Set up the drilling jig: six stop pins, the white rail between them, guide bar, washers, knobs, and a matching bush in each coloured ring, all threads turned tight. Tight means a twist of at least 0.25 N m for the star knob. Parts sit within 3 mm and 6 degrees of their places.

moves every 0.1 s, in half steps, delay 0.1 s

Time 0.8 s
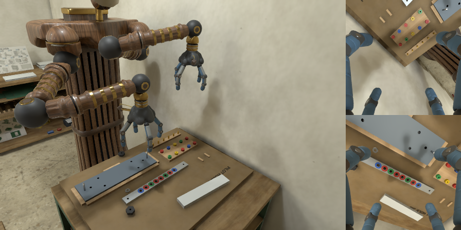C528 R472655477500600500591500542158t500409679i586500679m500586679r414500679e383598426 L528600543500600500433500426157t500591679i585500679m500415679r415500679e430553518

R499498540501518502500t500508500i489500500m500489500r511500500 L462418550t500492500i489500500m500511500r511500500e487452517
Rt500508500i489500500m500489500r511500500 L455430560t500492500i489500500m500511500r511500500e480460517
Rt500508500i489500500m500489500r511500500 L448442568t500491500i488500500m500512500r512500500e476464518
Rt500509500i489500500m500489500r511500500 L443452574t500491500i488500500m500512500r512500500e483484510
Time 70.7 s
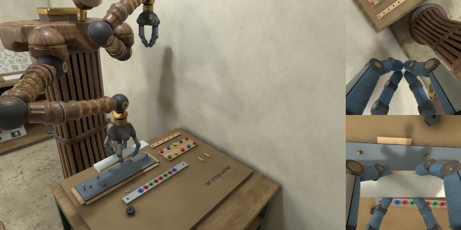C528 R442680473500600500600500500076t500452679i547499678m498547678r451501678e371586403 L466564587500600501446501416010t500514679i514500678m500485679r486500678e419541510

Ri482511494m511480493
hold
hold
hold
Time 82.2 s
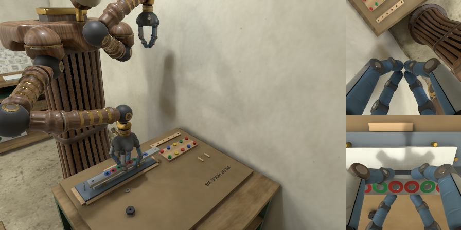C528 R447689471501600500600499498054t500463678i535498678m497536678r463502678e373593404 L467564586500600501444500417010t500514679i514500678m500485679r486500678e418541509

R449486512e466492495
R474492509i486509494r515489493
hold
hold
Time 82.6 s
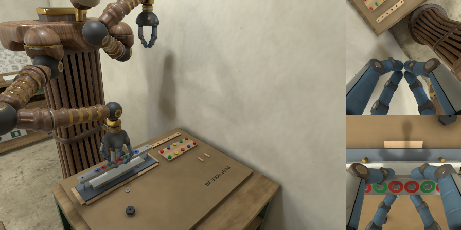C528 R440688472500600500600500498054t500463678i535498678m497537678r463502678e368592403 L467564586500600501444500417010t500514679i514500678m500485679r486500678e418541509

Ri486509494m509486494
hold
R497498502
R498502501500498500500
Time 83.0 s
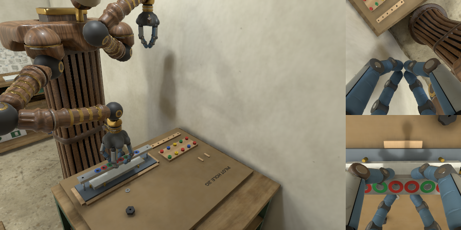C528 R440689472500600500600500498054t500463678i535498678m497537678r463502678e368592403 L467564586500600501444500417010t500514679i514500678m500485679r486500678e418541509

R500504503i486511494m510486494
R500504503
R500504503
R500504503
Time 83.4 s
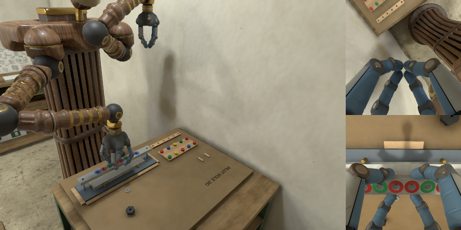C528 R440690472500600500600500499054t500463678i536499678m497537678r463502678e368593403 L467564586500600501444500417010t500514679i514500678m500485679r486500678e418541509

R500504503m511486494r514489494
R500504503
R500504503
R500504503
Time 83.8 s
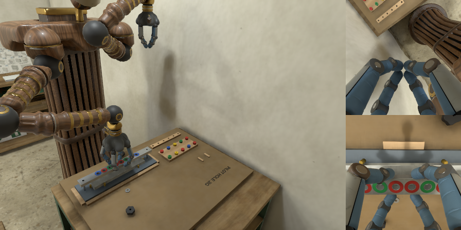C528 R440693472500600500600500499054t500463678i536499678m498537678r463502678e368595403 L467564586500600501444500417010t500514679i514500678m500485679r486500678e418541509

hold
R500498503m512485493
hold
R500496503500500497500
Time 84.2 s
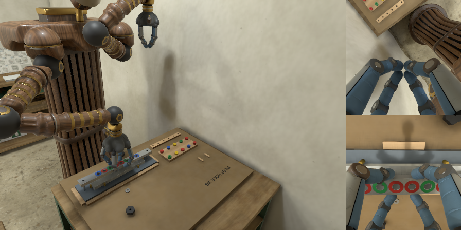C528 R440694472499600500600501499054t500463678i536499678m498537678r463502678e369596403 L467564586500600501444500417010t500514679i514500678m500485679r486500678e418541509

hold
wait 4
R501496504
R499496506
hold
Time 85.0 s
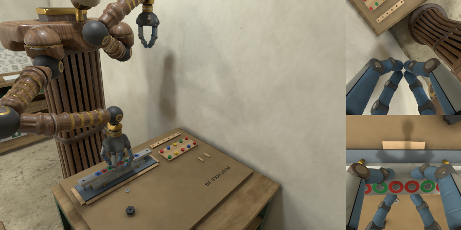C528 R440693472500600499600500499054t500463678i536499678m498537678r463502678e368596403 L467564586500600501444500417010t500514679i514500678m500485679r486500678e418541509

R498496504
R497496502
R498496501
hold
R501494502
R502494503
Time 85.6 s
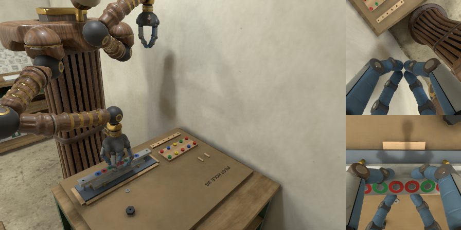C528 R440694472500600500600500499054t500463678i536499678m498537678r463502678e368596403 L467564586500600501444500417010t500514679i514500678m500485679r486500678e418541509

hold
R498496504
hold
hold
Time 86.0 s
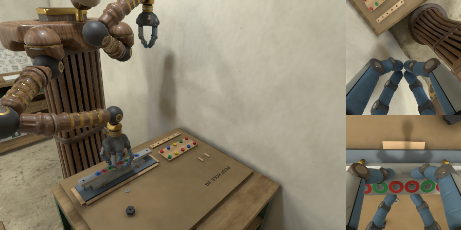C528 R440693472500600500600500499054t500463678i536499678m498537678r463502678e368596403 L467564586500600501444500417010t500514679i514500678m500485679r486500678e418541509

R501496502
hold
R502496503
R500496507
R499496508
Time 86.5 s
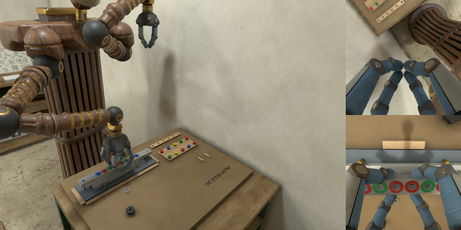C528 R441694472500600500600500499054t500463678i536499678m498537678r463502678e368596403 L467564586500600501444500417010t500514679i514500678m500485679r486500678e418541509

R496496508
R496496505
R496494501
R499494498
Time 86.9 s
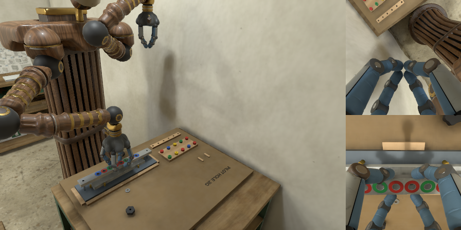C528 R440694472500600500600500499054t500463678i536499678m498537678r463502678e367596403 L467564586500600501444500417010t500514679i514500678m500485679r486500678e418541509

R502494499
R504494502
hold
R502496503
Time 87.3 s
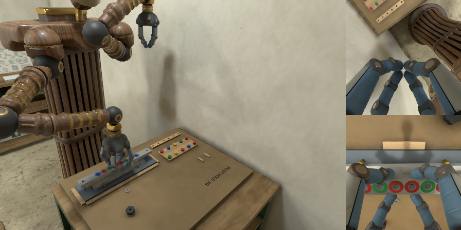C528 R440694472500600500600500499054t500463678i536499678m498537678r463502678e367596403 L467564586500600501444500417010t500514679i514500678m500485679r486500678e418541509

R501496504
R500494503
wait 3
R500500503e503496500
R498504501e504498502
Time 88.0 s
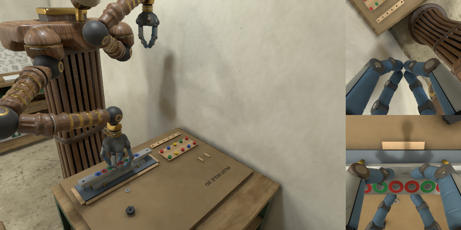C528 R440694472501600500600499499054t500463678i536499678m498537678r463502678e367596403 L467564586500600501444500417010t500514679i514500678m500485679r486500678e418541509

R500506503e504502502
R501506504
R501506504
R498508504
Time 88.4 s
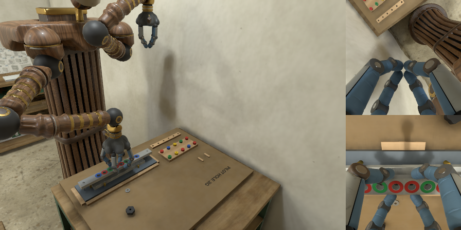C528 R440696472501600500600499499054t500463678i536499678m498537678r463502678e368597403 L467564586500600501444500417010t500514679i514500678m500485679r486500678e418540509

R497512502
R498518501
R498522501i486501494m502485494r515498494
R500524503
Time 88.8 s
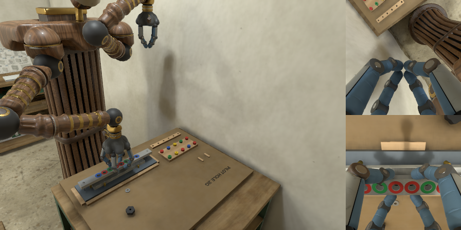C528 R440696472501600500600499499053t500463677i535499677m498537677r463502677e367597403 L467564587500600501444500417010t500514679i514500678m500485679r486500678e418541509

R500524503
hold
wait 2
R498506501
R498500501
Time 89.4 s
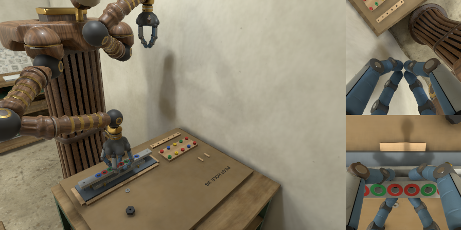C528 R441698472501600500600499499050t500464677i532496675m494534676r465505676e368599404 L467564586500600501444500417010t500514679i514500678m500485679r486500678e418541509

R498500501
R497500502
R496500501
R497500500
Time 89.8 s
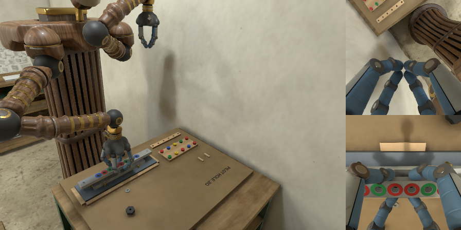C528 R440698472501600500600499499051t500464677i532496676m494534676r465506677e368598404 L467564586500600501444500417010t500514679i514500678m500485679r486500678e418541509

R500500500
R503500500
R504500502
R502500503
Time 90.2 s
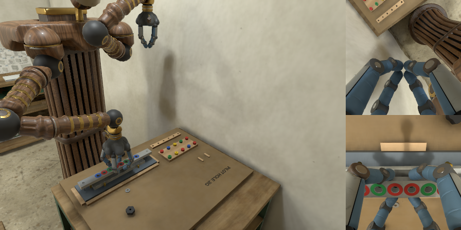C528 R440698472501600500600499499050t500464677i532495676m494534676r465505677e368598404 L467564586500600501444500417010t500514679i514500678m500485679r486500678e418541509

R501500504
R498500504
R497502502
R497504500
R500506500
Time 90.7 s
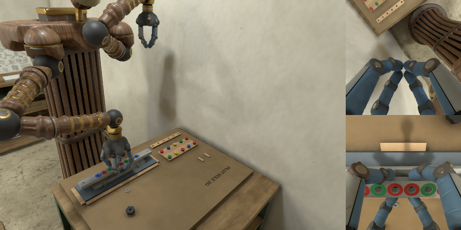C528 R440698472501600500600499499050t500464677i532495676m494534676r465505677e368598404 L467564586500600501444500417010t500514679i514500678m500485679r486500678e418541509

R503508500
R501510502
R500512503
hold
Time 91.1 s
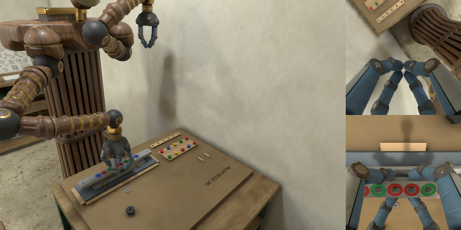C528 R440698472501600500600499499050t500464677i532495676m494534676r465505677e368599404 L467564586500600501444500417010t500514679i514500678m500485679r486500678e418541509

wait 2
R498504501
R498500501
R498500504
hold
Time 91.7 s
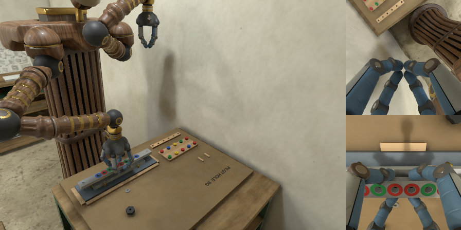C528 R440698472501600500600499499050t500464677i532495676m494534676r465505677e368599404 L467565586500600501444500417010t500514679i514500678m500485679r486500678e418541509

R497500502
R497500500
R502500499
R504498499
